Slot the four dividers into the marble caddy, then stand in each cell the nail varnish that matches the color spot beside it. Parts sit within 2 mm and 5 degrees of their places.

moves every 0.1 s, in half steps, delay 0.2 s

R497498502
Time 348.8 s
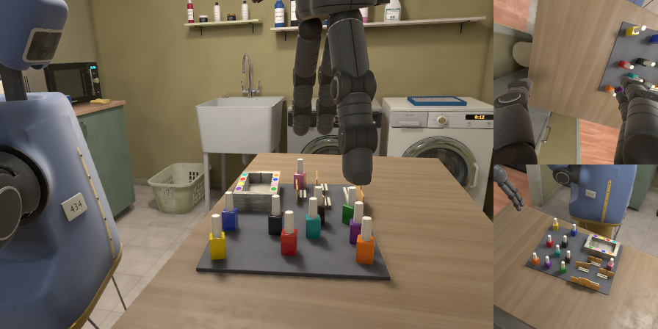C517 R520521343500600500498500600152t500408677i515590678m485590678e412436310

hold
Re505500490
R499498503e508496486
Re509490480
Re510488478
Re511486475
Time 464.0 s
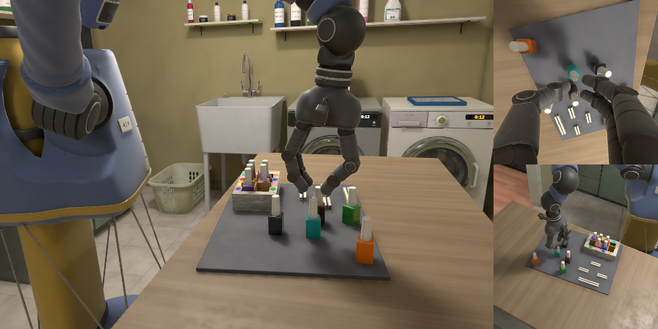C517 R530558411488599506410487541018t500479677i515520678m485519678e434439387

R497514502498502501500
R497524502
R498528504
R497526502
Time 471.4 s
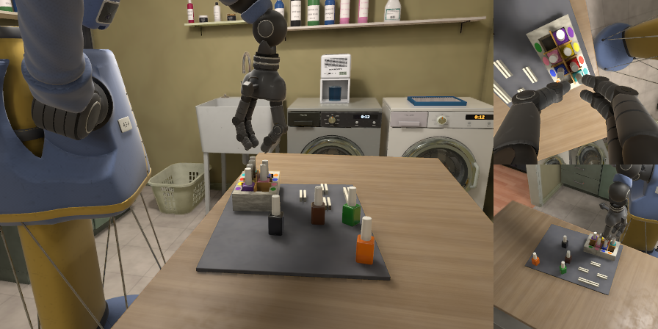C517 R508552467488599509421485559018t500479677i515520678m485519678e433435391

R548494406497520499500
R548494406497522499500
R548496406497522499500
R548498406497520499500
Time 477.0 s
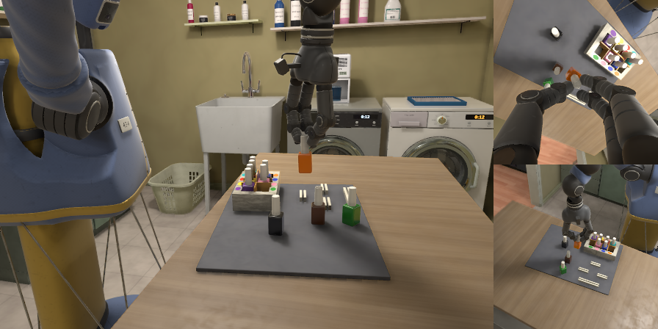C517 R528540439495599511461488591006t500486676i515516678m485512676e429438386

R455494607503496501500
R456496606503496501500
R462502595
R468506582503498501500
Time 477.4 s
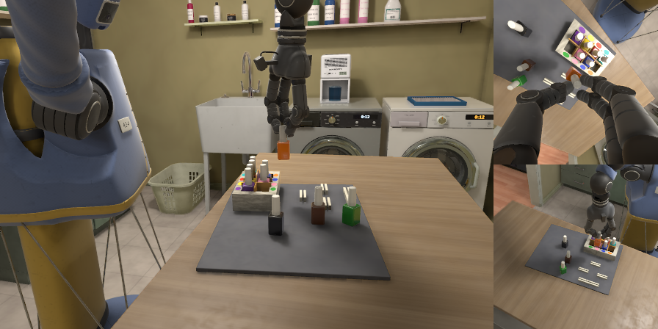C517 R519540461495599511458488590006t500486676i515516678m485512676e431436389

R475514559503498501500e523510500
R485524537
R491536517
R495550508
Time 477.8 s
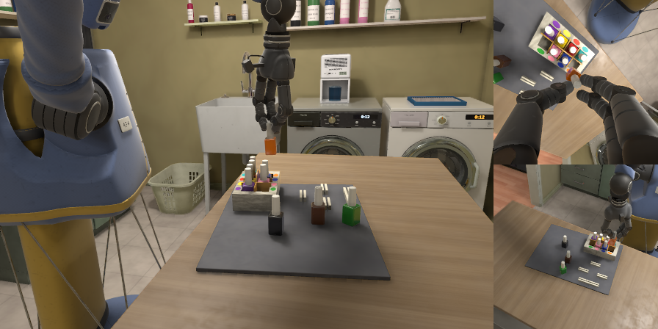C517 R514543474495599512457487589006t500486676i515516678m485512676e435435391

R498548504
R498536504
R497518502
Ri500495498m500499500
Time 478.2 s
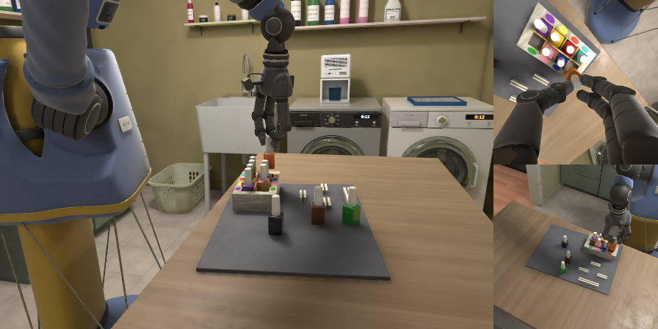C517 R514553475494599512457487589006t500486676i515516678m485512676e439439390

R498498501
hold
hold
R491498496501498502500
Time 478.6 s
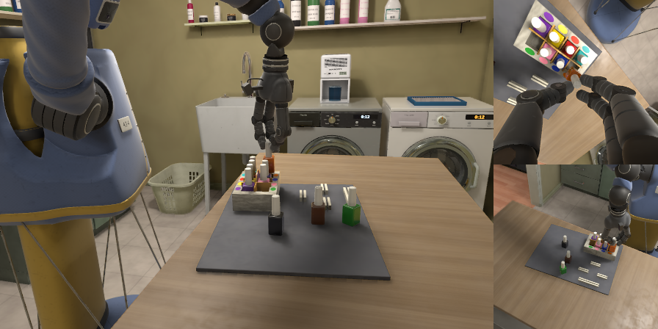C517 R514554475495599513457486589006t500486676i515516678m485512676e439440390

R483500491499496503500
R486506492
R493512500
R499520503
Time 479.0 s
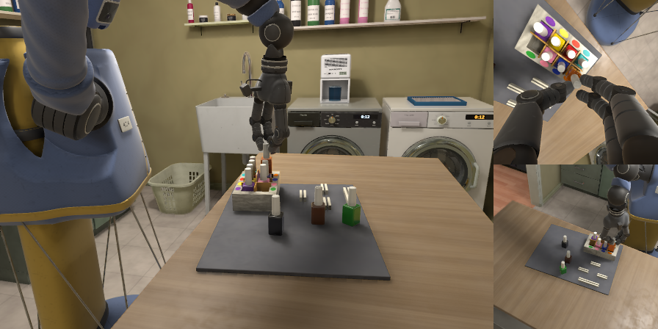C517 R512555473493599512456486589005t500486676i515516678m485511676e438440388

R500524504
R500524504501500502500
R498518504
R498514501
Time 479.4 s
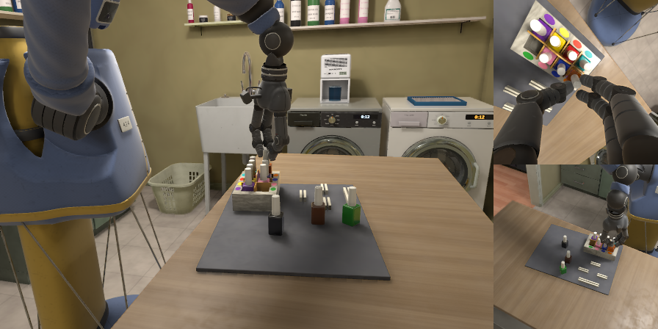C517 R512560473493599513456485589005t500486676i515516678m485511676e441442388

R497510502e506516491
hold
hold
hold
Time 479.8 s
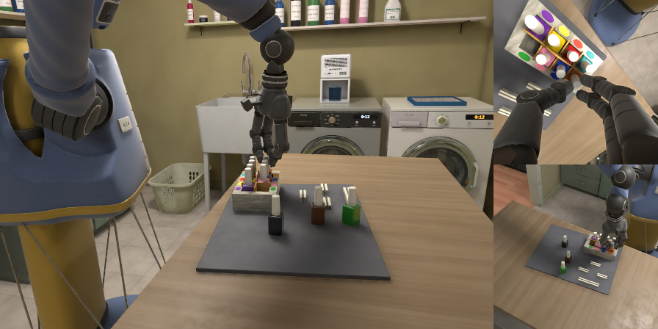C517 R512563473492599513456485588005t500486676i515516678m485511676e442444388

R499498503t500502499i500497499
R498500501t500501500i500499500
R498502501t500498500i500502500m500502500
Rt500497500i500503500m500503500
Rt500496500i500503500m500504500
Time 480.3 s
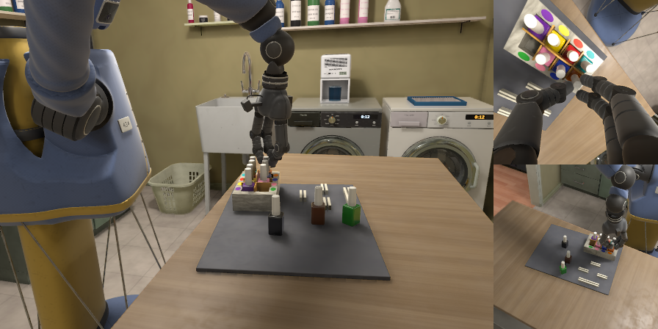C517 R512563473493599513456485588006t500485676i515517678m485512676e442444388

hold
R497484502t500497500i500501500m500503501
R498466501m500503501
R502456499499502498500t500498500m500503501
